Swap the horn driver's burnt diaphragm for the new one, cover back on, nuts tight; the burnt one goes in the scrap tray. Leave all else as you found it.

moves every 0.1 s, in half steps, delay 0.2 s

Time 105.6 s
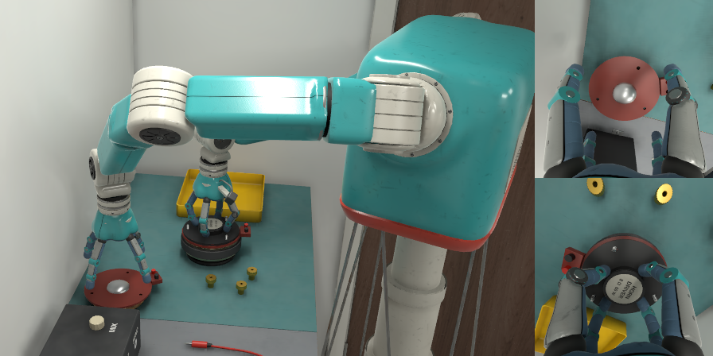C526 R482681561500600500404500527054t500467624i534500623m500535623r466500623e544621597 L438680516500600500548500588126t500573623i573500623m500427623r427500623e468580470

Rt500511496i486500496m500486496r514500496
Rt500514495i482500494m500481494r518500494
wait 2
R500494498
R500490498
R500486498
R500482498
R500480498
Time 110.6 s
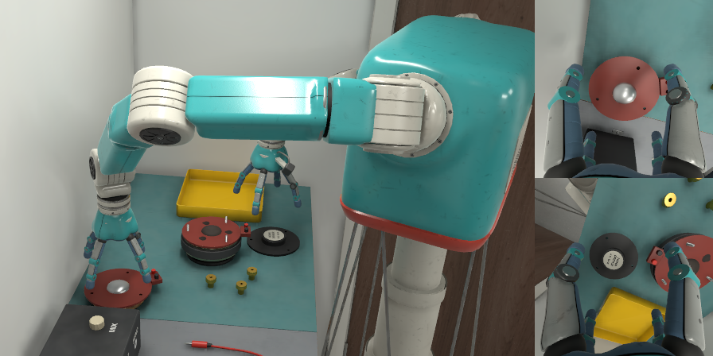C526 R510666573499600500406499534126t500428623i573500623m500572623r427500623e556620628 L438680516500600500548500588126t500573623i573500623m500427623r427500623e468580470

R409514457500512502500
R424544465500512502500
R452558477500510502500
R478556489500508502500
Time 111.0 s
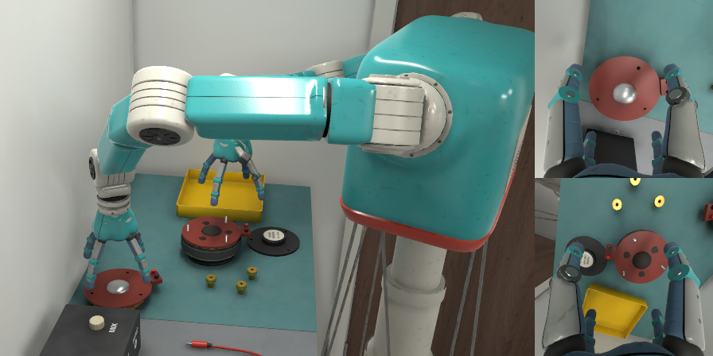C526 R489661564501600500410501544126t500427623i573500623m500572623r427500623e543613612 L438680516500600500548500588126t500573623i573500623m500427623r427500623e468580470

R492542498
R498524500500502502500
hold
R502502498
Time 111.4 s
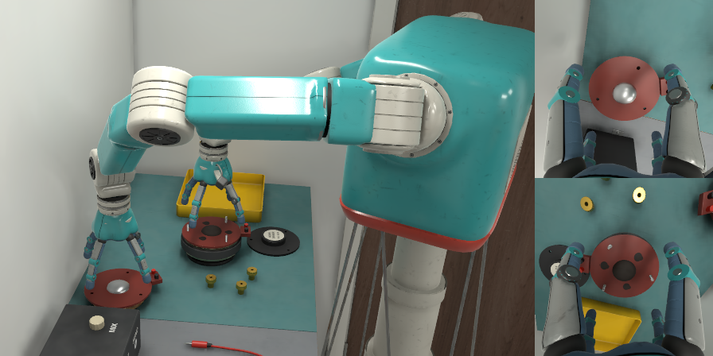C526 R482673561501600500413501549126t500427623i573500623m500572623r427500623e541614602 L438680516500600500548500588126t500573623i573500623m500427623r427500623e468580470

hold
hold
hold
R502508500 L502510498
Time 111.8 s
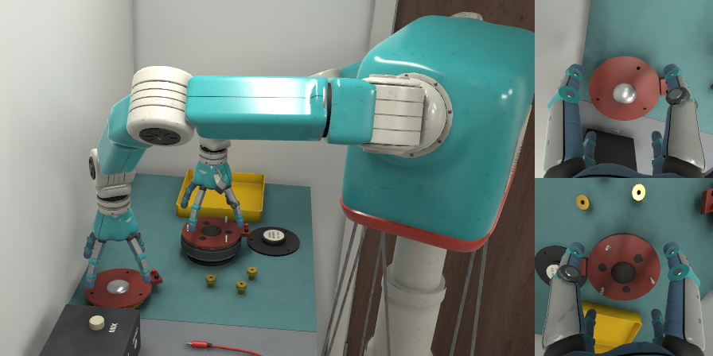C526 R482674561500600500413500550126t500427623i573500623m500572623r427500623e541615602 L438680516500600500548500588126t500573623i573500623m500427623r427500623e468580470

R504520501e500502498 L502522498500498500500
R504530499 L502532500
R502532500 L502538500
R502528498 L504534499
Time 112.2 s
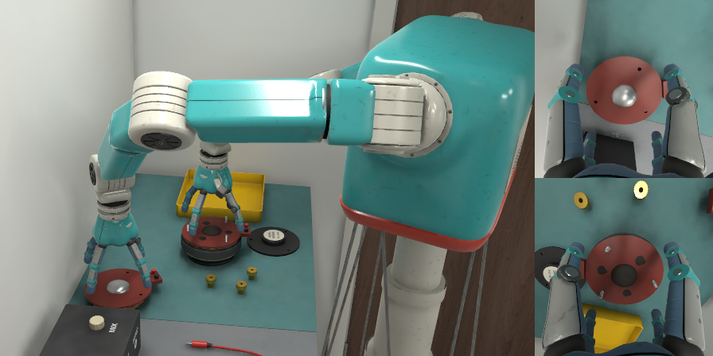C526 R482678561500600500413500550126t500427623i573500623m500572623r427500623e542615602 L438684515500600499547500588126t500573623i573500623m500427623r427500623e469582470

R502522500 L502524498
R502514500 L502514500
R502506498 L502506500
L502502498
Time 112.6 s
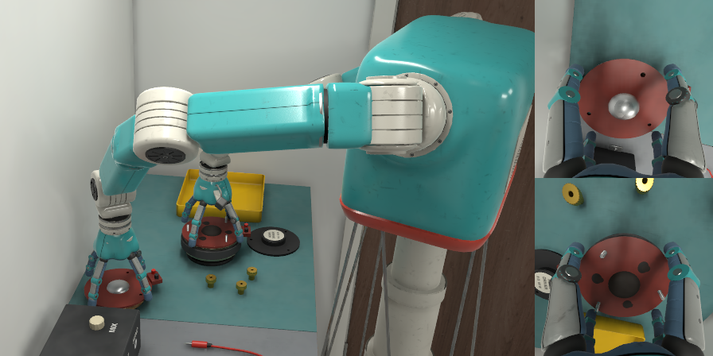C526 R482684561500600500413500549126t500427623i573500623m500572623r427500623e542617599 L438691516500600499548500588126t500573623i573500623m500427623r427500623e470589472

Rt500504500i495500500m500496500r504500500 Lt500495500i495500500m500504500r504500500
Rt500505500m500495500r505500500 Lm500505500r505500500
Ri495500500r505500500 Li495500500
Rt500501500i498500501m500498501r502500501 L500496500t500500501i499500500m500501500r501500500
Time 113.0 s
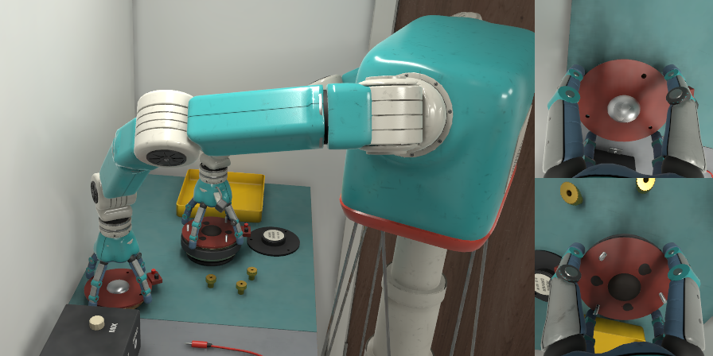C526 R482685561500600500413500549126t500429624i571500623m500570623r429500623e542617599 L438692515500600500548500588126t500571624i571500623m500429623r429500624e470590473

Rt500504502i492500503m500492503r508500503 Lt500496502i493500503m500507503r507500503
Rt500508503i486500504m500486504r514500504 Lt500491503i487500504m500513504r513500504
Rt500510503i483500504m500484504r517500504 Lt500489502i484500504m500516504r516500504
Ri484500504r516500504
hold
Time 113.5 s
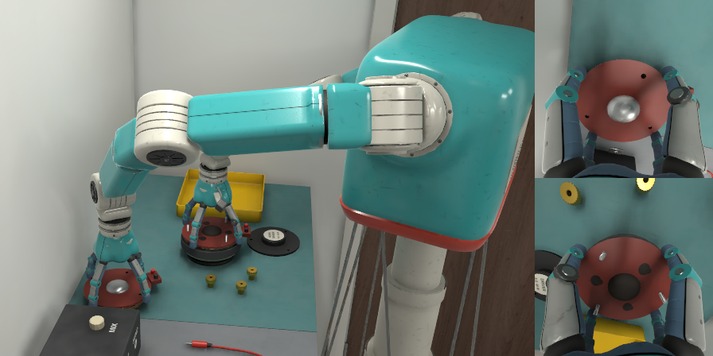C526 R482685561500600500413500549125t500431624i569500624m500569624r431500623e542617599 L438692516500600499547500588125t500569624i569500624m500431624r431500624e470590473

hold
R500494500
R500492500
R502488498
R502484498
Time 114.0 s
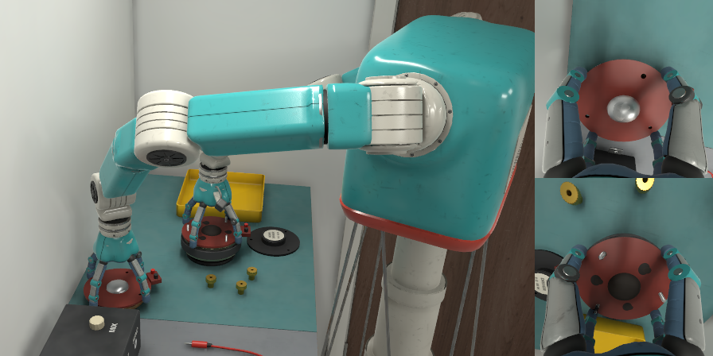C526 R482684561500600500413500549124t500431624i569500624m500568624r431500624e542617599 L438692516500600499547500588124t500569624i568500624m500432624r431500624e470590473

R502480498
R502478498
R502478500
R502480500
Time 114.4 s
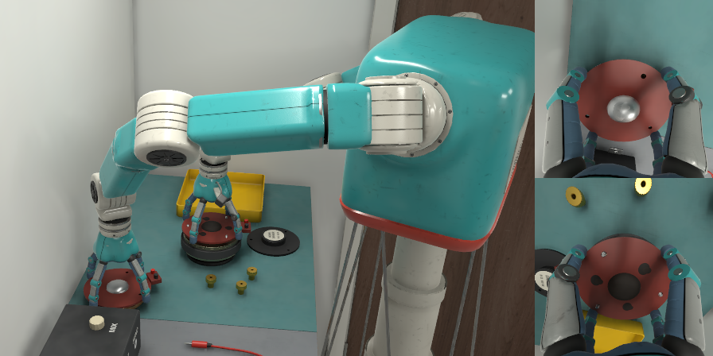C526 R482681561500600500413500549124t500431624i569500624m500568624r431500624e542617600 L438692516500600499547500588124t500569624i568500624m500432624r431500624e470590473

R502480500
R502482498
R502488498
hold
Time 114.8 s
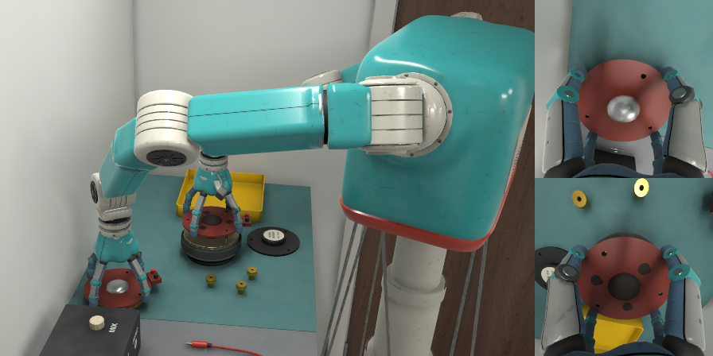C526 R482678561500600500413500550124t500431624i569500624m500568624r431500624e542615601 L438692516500600499547500588124t500569624i568500624m500432624r431500624e470590473

hold
R503488515500496500500 L502488498
R502482535500492500500 L502476498
R505484562500480500500 L502456500
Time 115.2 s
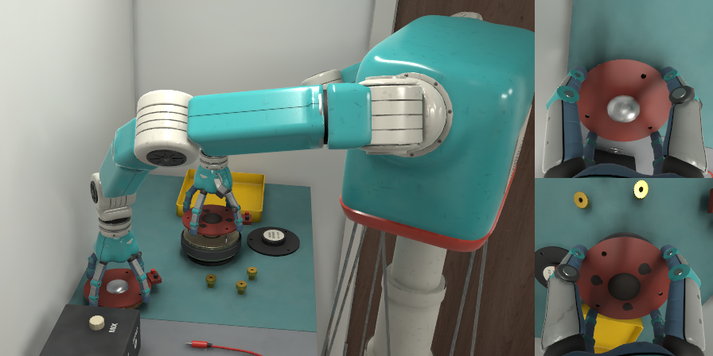C526 R482677561500600500413500550124t500431624i569500624m500568624r431500624e542615602 L438692516500600499547500588124t500569624i568500624m500432624r431500624e470590473

R506490585500466500500 L503440503
R505494608500458500500 L519430516500506500500
R507496616500454500500e526486579 L537430535500512500500e498440508
R508498621500452500500e528482576 L553444555500516500500e502450527
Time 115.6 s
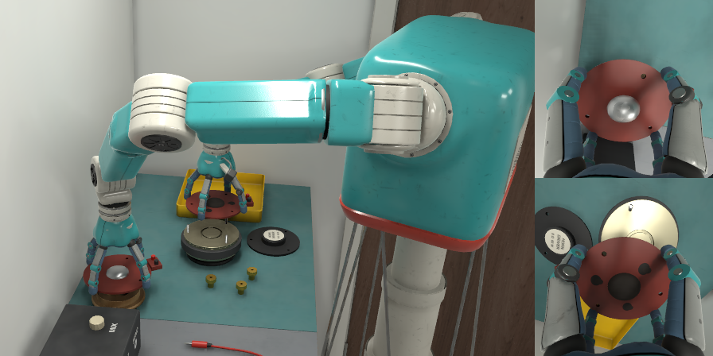C526 R483674577500600500405500532124t500431624i569500624m500568624r431500624e544614612 L439682516500600500548500588124t500569624i568500624m500432624r431500624e469583471

R508500621500450500500e529484566 L565464568500522500500e505468542
R507506616500452500500e531484556 L570478571500524500500
R506510612500454500500 L572486573500524500500
R504512593500460500500 L572490575500526498500
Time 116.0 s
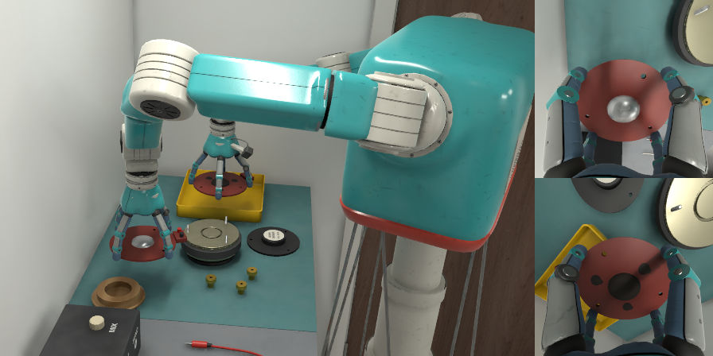C526 R484675604500600500400500495124t500431624i569500624m500568624r431500624e550611629 L451672529500600500560500580124t500569624i568500624m500432624r431500624e469572476

R505516569500472502500 L572496573500524498500
R504518540500484500500 L568500570502524500500
R503516515 L563506565502522500500
R502508502502500500500 L552510552500514500500
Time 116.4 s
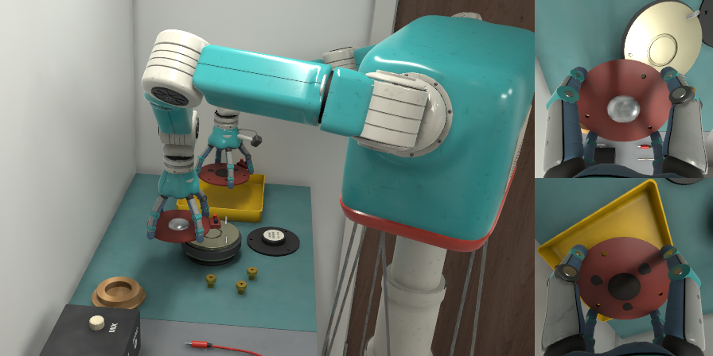C526 R485678621500600500404500471124t500431624i569500624m500568624r431500624e555609636 L465671544500600500572500569124t500569624i568500624m500432624r431500624e472572488

L539514537500506500500
L524514520
L509510506
L502504500
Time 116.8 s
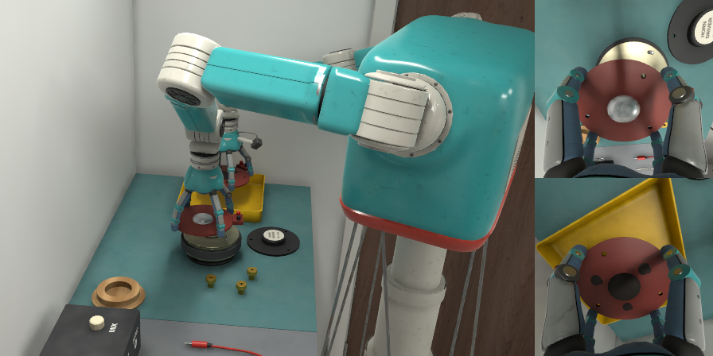C526 R485681624500600500405500469124t500431624i569500624m500568624r431500624e555610635 L476674556500600500580500560124t500569624i568500624m500432624r431500624e476575499

L502500498
hold
hold
Lt500490503i485501504r515501504
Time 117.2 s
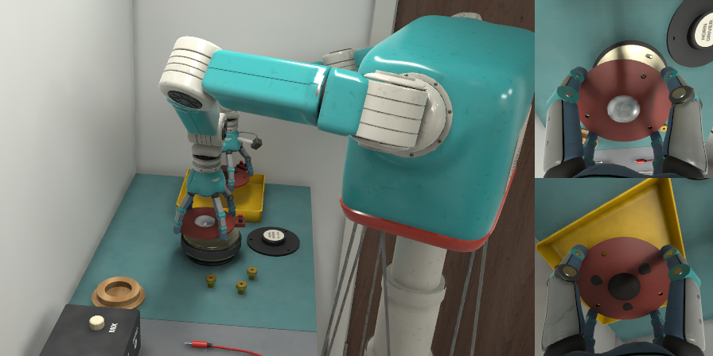C526 R485681623500600500405500469124t500431624i569500624m500568624r431500624e555610635 L477676557500600500580500560124t500569624i568500624m500432624r431500624e477577501

Li485501504r515501504
Li485501504r515501504
Li485501503r515501503
R502500498 L502496500i486501503r515501503
R500512498i485499503r515499503 L507500508i486501503r515501503
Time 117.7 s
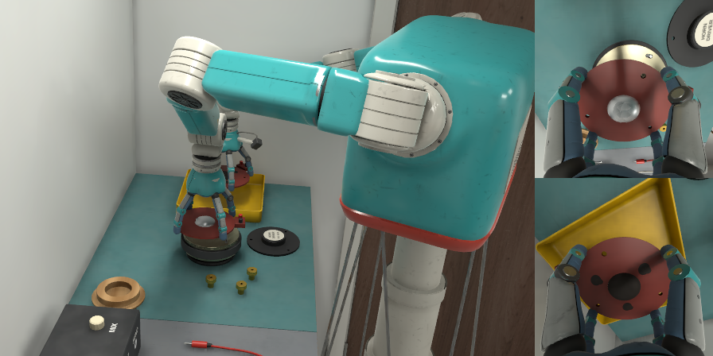C526 R485681623500600500405500469124t500431624i569500624m500568624r431500624e555610635 L477676557500600500580500560124t500569624i568500624m500432624r431500624e477577500

R500526498 L513502515500502500500i486501503r515501503
R502542500 L517502516i486501503r515501504
R502550500 L517502514500500502500i486501503r515501504
R502544498 L510502510i486501503r515501504
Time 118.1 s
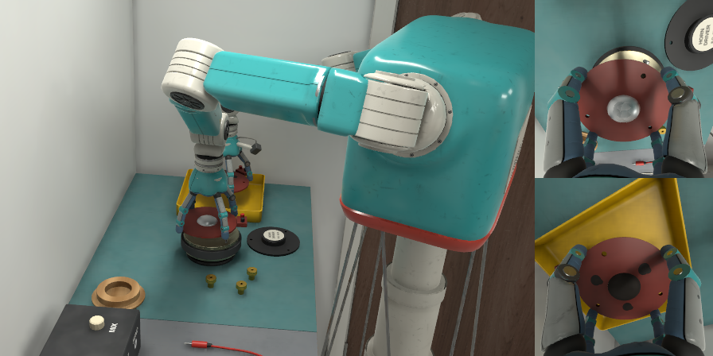C526 R485686623500600500405500469124t500431624i569500624m500568624r431500624e554612634 L479676559500600500580500560124t500569624i568500624m500432624r431500624e478578502

R502532498 L505502505i486501503r515501503
R502520500 L504504501i486501503r515502503
R502508500t500507502i489499503m500489503r511499503 L504506501i486502503r515502503
Rt500502501i496500501m500496501r504500501 L502508498i486502503r515502503
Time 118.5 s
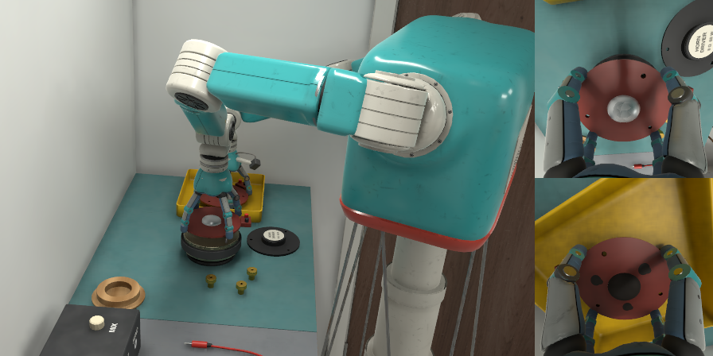C526 R485695623500600500405500469124t500431624i569500624m500568624r431500624e553616628 L481678561499600500580501560124t500569624i568500624m500432624r431500624e479579505

Rt500499500i501500500m500501500r499500500 L502508498i486502503r515502503
R500496498t500498500i502500500m500502500r498500500 L502504500i486502503r515502503
L502504500i486502503r515502504
Rt500499500 Li486502503r515502504
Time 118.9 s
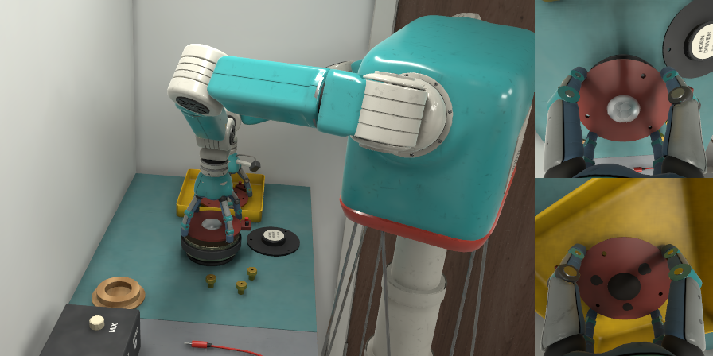C526 R485696623500600500405500469126t500430624i570500623m500570623r430500623e553616627 L481680561499600500580501560124t500569624i568500624m500432624r431500624e480581505

Ri501500500m500501500r499500500 Li486502503r515502504
Rt500499500 Li486502503r516502503
Rm500501500 Li486502503r515502503
Ri501500500m500501500 Li486502503r515502503
L500500498i486502503r515502503
L500504498i486502503r515502504
L502508498i486502503r515502504
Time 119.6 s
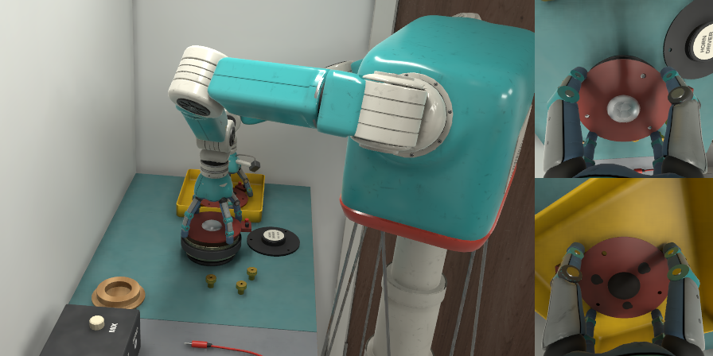C526 R485696623500600500405500469126t500427624i572500623m500572623r428500623e553616627 L481681561499600500580501560124t500569624i568500624m500432624r431500624e480582505

L502508500i486502503r515502504
L502508500i486502503r516502503
L502506498i486502503r516502503
L502502498i486502503r515502503
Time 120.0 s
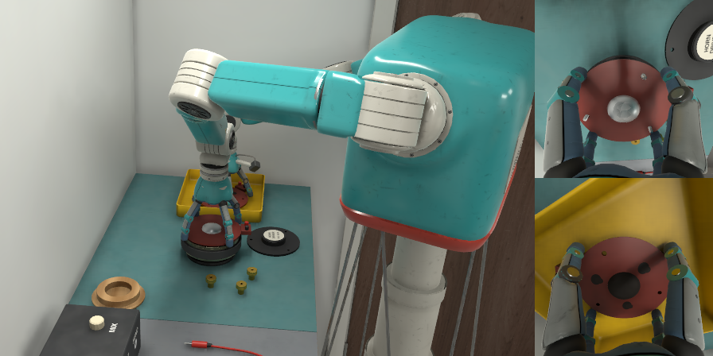C526 R485696623500600500405500469126t500427624i573500623m500573623r428500623e553616627 L481683561499600500580501560124t500569624i568500624m500432624r431500624e480583506

L500500500t500493502i489502503m500511503r511502503
Lt500498501i496500501m500504501r504500501
L502498498t500501500i501500500m500499500r499500500
Lt500502500i502500500m500498500r499500500
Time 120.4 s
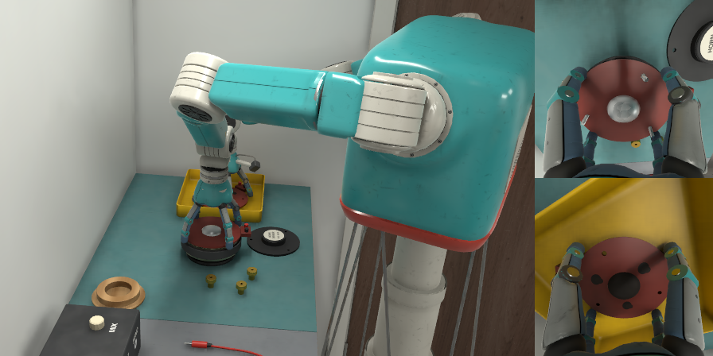C526 R485696623500600500405500469126t500427624i573500623m500573623r428500623e553616627 L481684561499600500580501560124t500569624i568500624m500432624r431500624e480584506

hold
Lr500500501
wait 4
R502482498 L502482498500498500500
R502466498t500504500i496500500m500496500r504500500 L503462497500492500500t500497499i497500499m500503499r503500499
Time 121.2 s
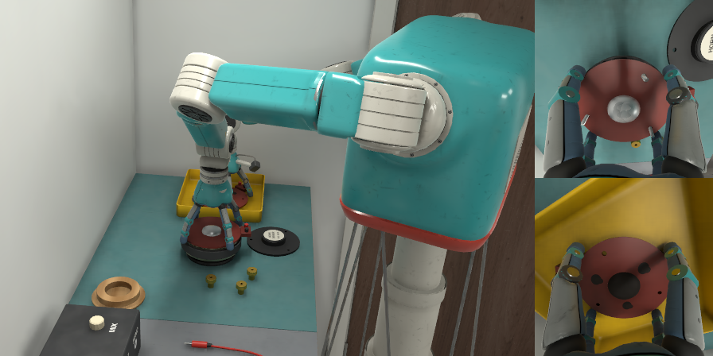C526 R485696623500600500405500469126t500427624i573500623m500573623r428500623e553616627 L481684561499600500580501560126t500572624i571500624m500429624r429500624e480584506

R502444498500504500500t500512500i488500500m500488500r512500500 L507446485500472500500t500489499i489500499m500511499r510500499e491448494
R504430491500508500500 L518442467500450500500
R513426468500516500500t500509499i490500499m500490499r510500499 L529454441500430500500t500490500i489500500m500511500r510500499
R523432444500522500500t500506499i490500499m500490499r510500499e512482527 L542472421500416500500t500493500i488500500m500512500r510500499
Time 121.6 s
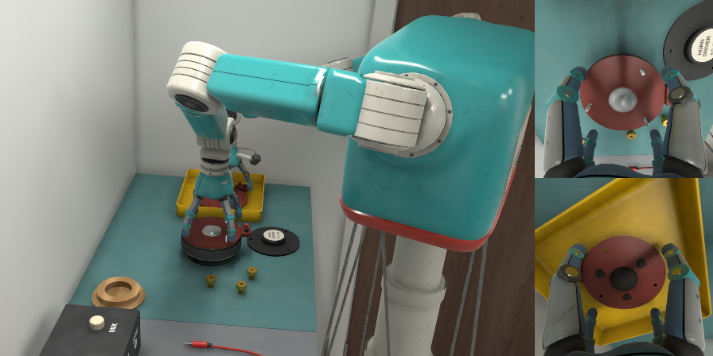C526 R485690623500600500405500470123t500432624i568500624m500568624r432500624e554614631 L481678560499600500574501567121t500568624i567500624m500433624r433500624e479578505

R530450427500524500500t500506500i489500500m500490500r511500500e512490519 L546490414500412500500t500494500i489500500m500511500r511500500
R538466418500526500500t500505500i488500500m500489500r512500500e509506506 L546502414498410498500t500494500i495500500m500505500r505500500
R547480416500526498500t500506500i488500500m500489500r511500500 L543516415498410498500t500494500i496500500m500504500r505500500e478512450
R554486412500526500500t500507500i495500500m500496500r505500500 L542532419500410500500t500500501i497500500m500503500e466554429
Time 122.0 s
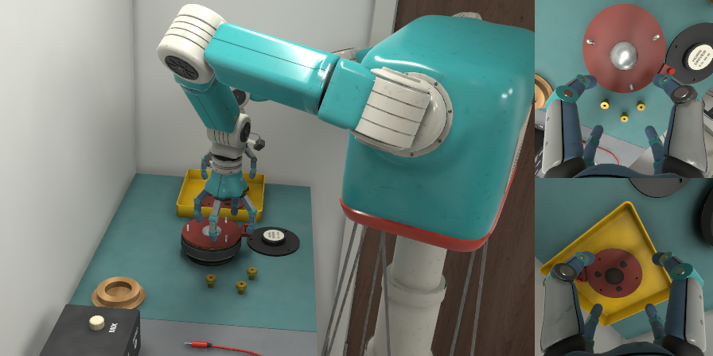C526 R489676612500600500401500484098t500443623i555500623m500555623r446500623e557610637 L489671544499600500524500597096t500556623i553500623m500447623r446500623e477563499

R563496409500528500500t500508500i495500500m500495500r504500500 L533544434500416500500t500500501i490500500m500510500r510500500
R570504415500530500500t500508500m500497500 L521548462500430500500t500498500i499500500m500501500r502500500
R576516427500530500500t500499500i494500500m500494500r506500500 L512542484500450500500t500499499i499500500m500501500r501500500
R574526434498528500500t500502500i489500499m500488499r512500499 L505526495500470500500t500496499i504500500m500496500r497500500
